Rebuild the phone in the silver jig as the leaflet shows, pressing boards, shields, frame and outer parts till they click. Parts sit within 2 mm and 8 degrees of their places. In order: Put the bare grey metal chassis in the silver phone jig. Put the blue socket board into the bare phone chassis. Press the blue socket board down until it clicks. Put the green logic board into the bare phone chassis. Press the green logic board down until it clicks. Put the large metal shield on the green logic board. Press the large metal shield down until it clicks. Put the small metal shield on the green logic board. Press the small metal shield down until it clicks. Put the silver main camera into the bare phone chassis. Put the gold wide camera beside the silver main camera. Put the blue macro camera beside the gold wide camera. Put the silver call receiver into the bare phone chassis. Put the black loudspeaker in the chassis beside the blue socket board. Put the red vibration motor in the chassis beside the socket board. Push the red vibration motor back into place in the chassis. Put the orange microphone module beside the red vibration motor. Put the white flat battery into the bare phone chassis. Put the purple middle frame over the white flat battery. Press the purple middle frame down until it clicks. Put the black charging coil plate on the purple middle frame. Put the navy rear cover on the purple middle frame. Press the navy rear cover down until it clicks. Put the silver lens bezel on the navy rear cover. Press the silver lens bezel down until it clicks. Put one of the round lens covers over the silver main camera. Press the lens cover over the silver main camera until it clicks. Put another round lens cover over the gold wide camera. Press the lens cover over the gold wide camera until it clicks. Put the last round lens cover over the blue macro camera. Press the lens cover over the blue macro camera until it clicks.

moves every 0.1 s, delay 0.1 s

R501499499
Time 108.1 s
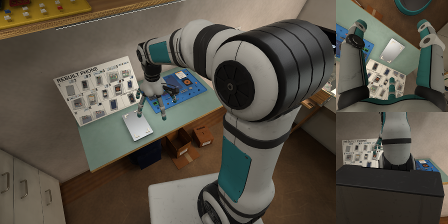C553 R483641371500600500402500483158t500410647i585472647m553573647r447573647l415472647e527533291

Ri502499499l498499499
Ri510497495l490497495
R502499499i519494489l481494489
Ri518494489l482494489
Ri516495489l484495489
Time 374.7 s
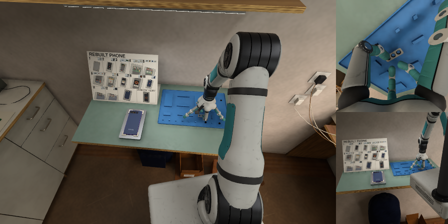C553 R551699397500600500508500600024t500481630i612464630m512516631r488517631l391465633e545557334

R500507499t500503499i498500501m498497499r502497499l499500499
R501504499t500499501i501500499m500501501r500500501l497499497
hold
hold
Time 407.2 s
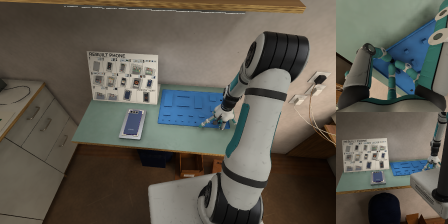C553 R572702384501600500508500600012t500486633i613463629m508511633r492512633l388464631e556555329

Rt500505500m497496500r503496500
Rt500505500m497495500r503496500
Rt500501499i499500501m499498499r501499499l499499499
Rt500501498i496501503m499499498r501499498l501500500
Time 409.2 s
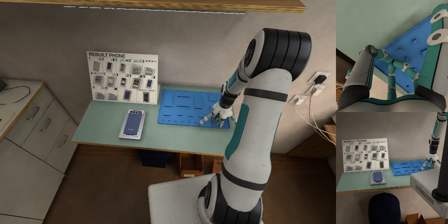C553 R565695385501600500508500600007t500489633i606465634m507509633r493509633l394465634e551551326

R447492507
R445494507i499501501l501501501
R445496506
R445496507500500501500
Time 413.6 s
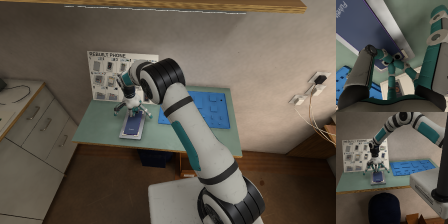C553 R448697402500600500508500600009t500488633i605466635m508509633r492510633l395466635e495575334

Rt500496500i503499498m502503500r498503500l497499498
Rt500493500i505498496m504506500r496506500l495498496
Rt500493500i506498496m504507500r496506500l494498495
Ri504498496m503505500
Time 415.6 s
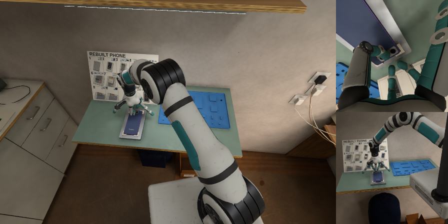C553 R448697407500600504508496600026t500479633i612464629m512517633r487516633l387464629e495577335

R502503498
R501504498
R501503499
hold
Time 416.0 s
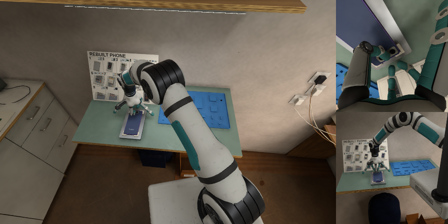C553 R448698407500600504508496600025t500480631i612464629m512517633r487516633l387464629e495577335

Rt500498502
hold
Rt500498503
hold
R502501499
R502498499t500498503
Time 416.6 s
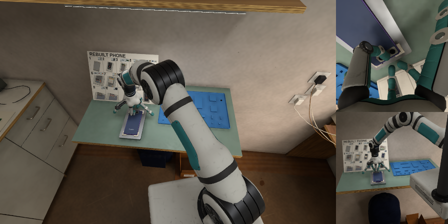C553 R448698407500600504508496600025t500480632i612464629m512517633r487516633l387464629e495577335

R503494499t500498503
R510490500t500498503
R520487502t500499501
R536488505t500501499
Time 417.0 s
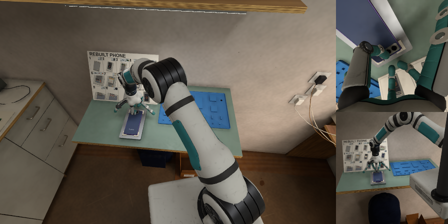C553 R452694407501600504508496600027t500478635i612464629m512517633r487516633l387464629e498573334

R548491507t500501498
R554494509
R555496509499500500500
R555497508
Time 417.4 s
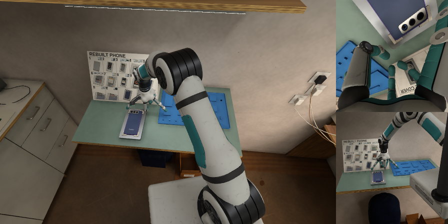C553 R473692411500600503508497600026t500479633i612464629m512517633r487516633l387464629e508567335

R556497508
R556497508
R556497508
R555497509
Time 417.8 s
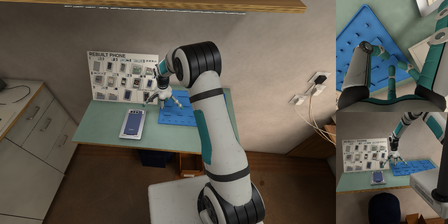C553 R497691415500600503508497600026t500479633i612464629m512517633r487516633l387464629e519564337

R555498509499500499500
R555498509
R556498508
R556499508
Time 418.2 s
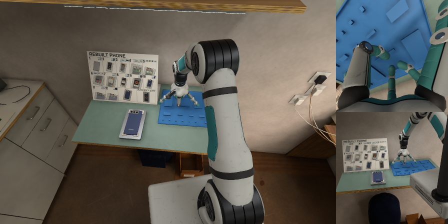C553 R520691419500600502508498600026t500479633i612464629m512517633r487516633l387464629e530563339

R555500508499501500500
R555501509
R555501509
R555500508
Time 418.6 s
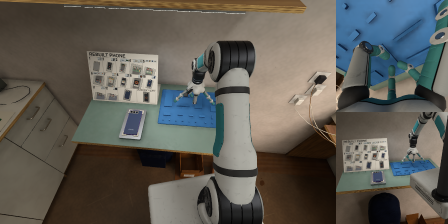C553 R543691423500600501509499600026t500479633i612464629m512517633r487516633l387464629e541566341

R555500508
R555500508
R554501508
R552502508499500500500
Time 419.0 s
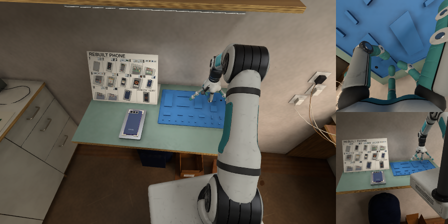C553 R567692427500600501509499600026t500479633i612464629m512517633r487516633l387464629e552571343

R549503507
R538504505
R524504503
R512502502
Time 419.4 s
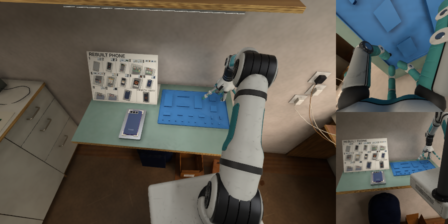C553 R583694430499600500509500600026t500479633i612464629m512517633r487516633l387464629e560578345

R505501500
hold
hold
R500498499
hold
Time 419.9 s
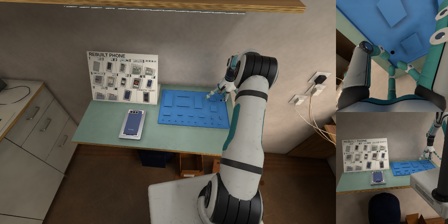C553 R585694430500600500509500600026t500479633i612464629m512517633r487516633l387464629e560579346

hold
hold
R499499499
hold
R499499499
R499499499
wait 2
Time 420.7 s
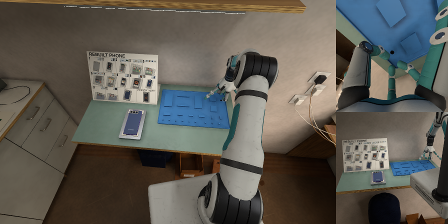C553 R584694430500600500509500600026t500479633i612464629m512517633r487516633l387464629e560579346

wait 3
R500503499t500504500m498497500r502497500
R500506499t500505500m497496500r503496500
R500508499t500505500m497496500r503496500
R500508499t500504497i499500502m497496497r503497497l501500501
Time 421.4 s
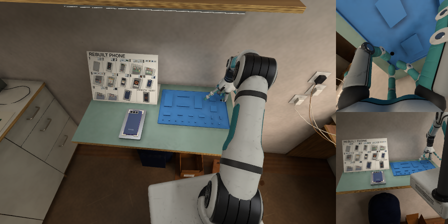C553 R584697430500600500509500600018t500483633i612464629m510514633r490513633l387464629e560580346

R499508499t500501500i501500500m499499500r501499500l500499500
R499508499
R500508499
R500508499
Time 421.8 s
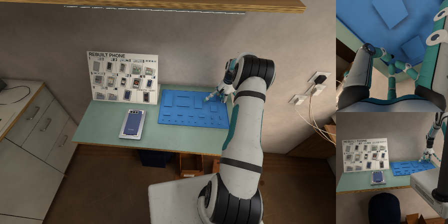C553 R584701430500600500509500600015t500484633i613464629m509513633r491512633l387463629e561582347

R500508499
R499507499
R500504499
R500500499
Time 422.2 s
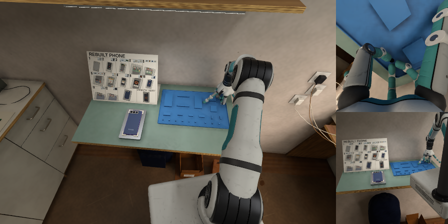C553 R584704430500600500509500600015t500484633i612464630m509513633r491512633l388463629e561584348

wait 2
Rt500504500m498497500r502497500
Rt500505500m497496500r503496500
Rt500505500m497496500r503496500
Rt500505500m497496500r503496500
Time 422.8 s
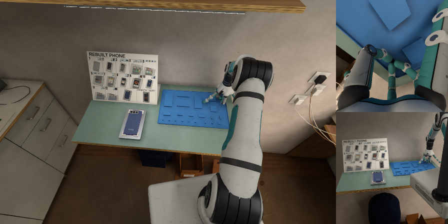C553 R584704430500600500509500600007t500489633i612464630m507510633r493509633l388463629e561584348

Rt500503500m497496500r503496500
Rt500502498i500499500m499499498r501499498l500501500
Ri498500501l502501502
Ri498501502l502501502
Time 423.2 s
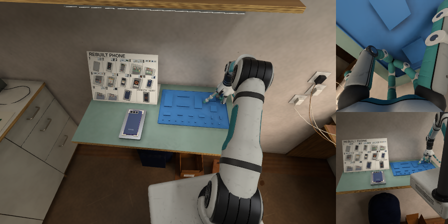C553 R584703430500600500509500600006t500489633i611463630m507509633r493509633l389464631e561584348

Ri498501502l501501501
Rt500501499i496502504l501500501
Ri498501502
hold
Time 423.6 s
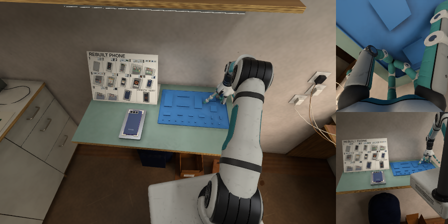C553 R584704430500600500509500600007t500489632i609465633m507509632r493509633l391464633e561584348

hold
R500499499
R500498499
R500496499
R500492499
R500490499
R500489499
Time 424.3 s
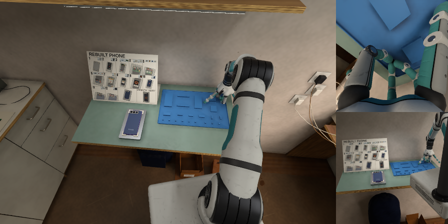C553 R584702430500600500509500600007t500489632i609465633m507509632r493509633l391464633e561583348

R499492498
R499495499
R500498499
hold
